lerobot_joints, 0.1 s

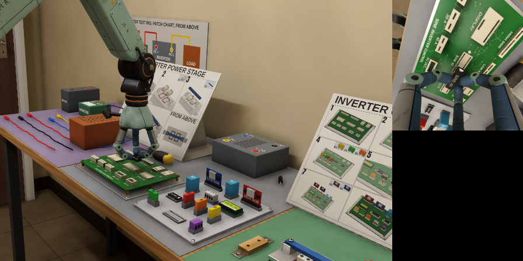R joints -16 37 97 -4 39 18, 488 141 56, -1 -1 -100, 100 0 -1, 15, tips 0 -19 133, 10 8 131, -11 8 131. Torso joints 268. Base. Camera -107 -766 451, 64 72 -28, 75 -65 5
{"j1.pos": -15.5, "j2.pos": 36.6, "j3.pos": 96.5, "j4.pos": -3.9, "j5.pos": 39.4, "j6.pos": 18.3, "grip.pos": 10, "thumb_x.pos": 0.0, "thumb_y.pos": -19.4, "thumb_z.pos": 133.3, "index_x.pos": 10.4, "index_y.pos": 8.1, "index_z.pos": 131.0, "middle_x.pos": -10.8, "middle_y.pos": 8.2, "middle_z.pos": 131.0, "t1.pos": 267.9, "forward.pos": 0.0, "left.pos": 0.0, "turn_left.pos": 0.0}

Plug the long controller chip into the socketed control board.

{"j1.pos": -16.9, "j2.pos": 39.0, "j3.pos": 94.7, "j4.pos": -3.7, "j5.pos": 38.7, "j6.pos": 19.6, "grip.pos": 0, "thumb_x.pos": 0.0, "thumb_y.pos": -16.5, "thumb_z.pos": 131.8, "index_x.pos": 9.4, "index_y.pos": 6.1, "index_z.pos": 129.9, "middle_x.pos": -10.5, "middle_y.pos": 5.9, "middle_z.pos": 130.8, "t1.pos": 267.9, "forward.pos": -0.2, "left.pos": 0.0, "turn_left.pos": 0.0}
